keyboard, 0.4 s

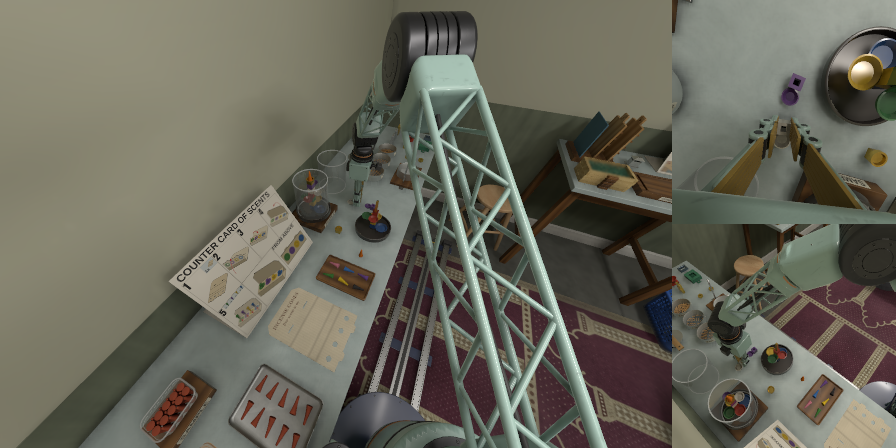R 106 753 807, 0 100 0, -28 0 -96, 22. Base. Camera 781, 0 76 66, 100 0 0

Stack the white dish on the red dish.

> r13 s2 q1 x10
